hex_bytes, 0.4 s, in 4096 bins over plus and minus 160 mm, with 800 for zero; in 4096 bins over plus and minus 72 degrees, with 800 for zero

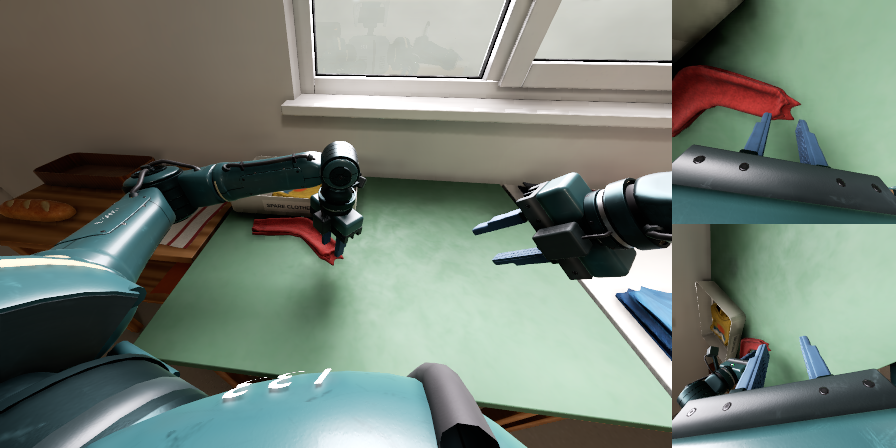R 243 254 238, -32 81 49, 54 58 -61, 44. L -8 382 353, -7 100 7, 65 9 -75, 35. Base. Head 22 42. Camera 435, 0 67 74, 100 0 0

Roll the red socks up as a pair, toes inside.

8008008008008008009A38117FE87E80E808803A71800800800800800
